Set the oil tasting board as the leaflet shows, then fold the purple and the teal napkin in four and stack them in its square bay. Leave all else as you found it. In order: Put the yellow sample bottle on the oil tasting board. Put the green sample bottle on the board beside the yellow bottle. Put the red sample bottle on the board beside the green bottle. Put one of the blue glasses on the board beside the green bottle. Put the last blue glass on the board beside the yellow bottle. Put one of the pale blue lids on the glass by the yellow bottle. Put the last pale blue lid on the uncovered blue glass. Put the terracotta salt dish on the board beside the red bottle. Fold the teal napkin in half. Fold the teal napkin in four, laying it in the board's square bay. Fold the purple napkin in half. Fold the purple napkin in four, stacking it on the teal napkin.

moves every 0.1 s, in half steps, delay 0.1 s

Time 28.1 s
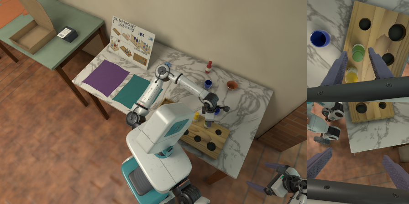C562 R608764280474591534579500561128e578732207 L567787364514599497481500402053e499722413

L512466571502484490500
L514490596503478486500e451500532
L516502605506476483500
L516504605506474483515
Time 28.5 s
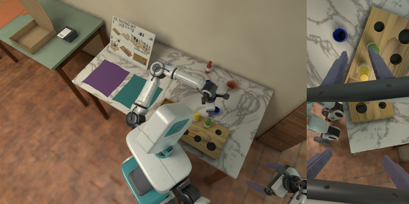C562 R608764280474591534579500561128e578732207 L569778378521598501492502400053e491719417

L514504604506474485500
L514502604506474483500
L516502605506476483500
L516504605506476483500
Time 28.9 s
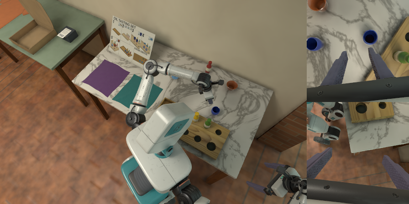C562 R608764280474591534579500561128e578732207 L573779402533594510513506401055e482723423

L514504604504474482500
L514502604504474484500e474512512
L514502604506476485500e479510509
L514502604506476483500e481514510
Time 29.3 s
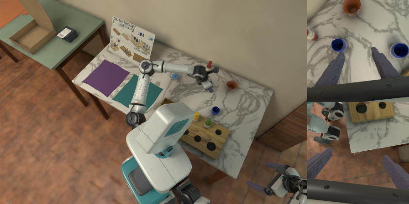C562 R608764280474591534579500561128e578732207 L576780425541589520532506406068e475726427

L514502604506474483500
L512502606506474483500
L512502604506476483500
L513502602506476483500
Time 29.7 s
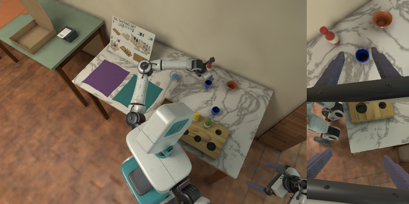C562 R608764280474591534579500561128e578732207 L579780449547582532551505414068e473730429

L513502600506476483500
L511500585505480487500
L507500563504484491500
L505498538504490493500
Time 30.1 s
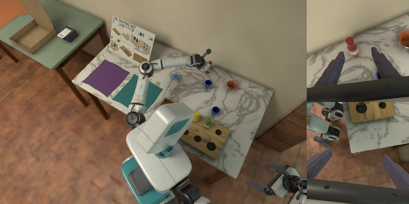C562 R608764280474591534579500561128e578732207 L582781470549575543565501424068e474734430

hold
L500500502
L500500500
hold
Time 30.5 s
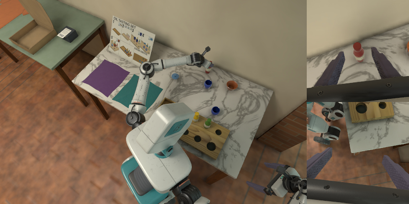C562 R608764280474591534579500561128e578732207 L582781475550573547568500427068e475735430

L504510501
L509528506
L511542513498500500483
L515548516e517514498
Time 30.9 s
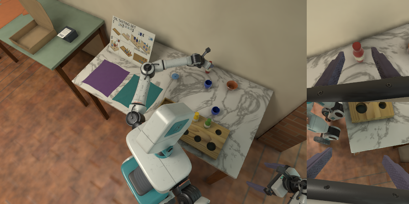C562 R608764280474591534579500561128e578732207 L584785476550573547568500427068e476736430

L517548516
L519546517
L518546519
L519544517
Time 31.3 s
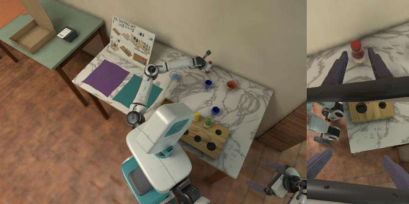C562 R608764280474591534579500561128e578732207 L587796480550574546568499427051e481740429

L517542514
L515538514
L510526511
L505510503
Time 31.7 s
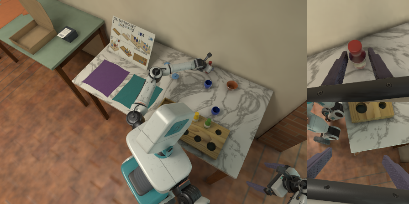C562 R608764280474591534579500561128e578732207 L591805484550574546568499427051e487745428

hold
hold
L500500500502500500460
L500500500500500500460
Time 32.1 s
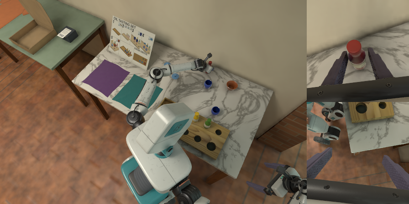C562 R608764280474591534579500561128e578732207 L591805484550573546568500427051e487746428

L500498500500500500460
hold
L500500500500500500462
hold
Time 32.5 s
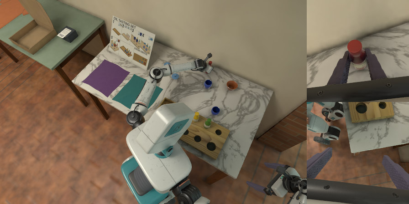C562 R608764280474591534579500561128e578732207 L591805484550573547568500427037e487746428

L500488500
L500466500
L501446494
L503440486500496500500
L508434473500492500500
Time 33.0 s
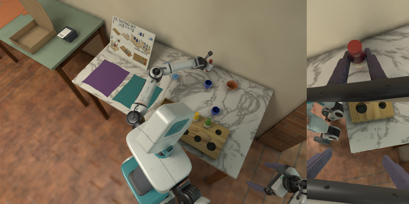C562 R608764280474591534579500561128e578732207 L591799483550573546568500427037e487744428

L517428453500488500500
L520428435500488500500
L520436425500488500500
L516448415e515456479
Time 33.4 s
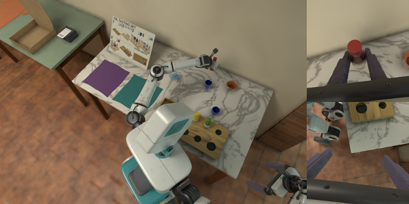C562 R608764280474591533579500561128e578732207 L595783474546573550574500433037e490735425

L511462404500500500500e504460484
L504478398500508500500e494472492
L502492396500514500500e491480496
L500498395500516500500
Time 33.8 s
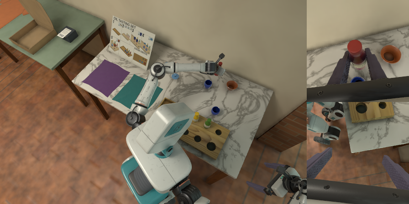C562 R608764280474591534579500561128e578732207 L597775453546573551574500433037e491727421

L497500392500516502500
L498500390498518501500
L499498391498518500500
L499500393500518500500
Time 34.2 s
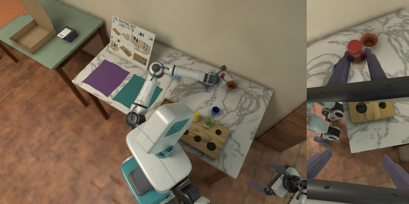C562 R608764280474591534579500561128e578732207 L597774429552573545565500424037e490724420

L499500393500516500500e514482483
L499498393500516502500e517480479
L497498392500518502500e522484478
L497500392498518500500e524486477
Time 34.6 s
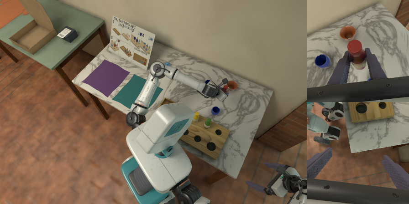C562 R608764280474591533579500561128e578732207 L596774405557573538555500417037e493720417

L499500393498516500500e527486474
L497500392500516500500e530486468
L498498390500516500500e531486464
L497502394500516500500e532488462
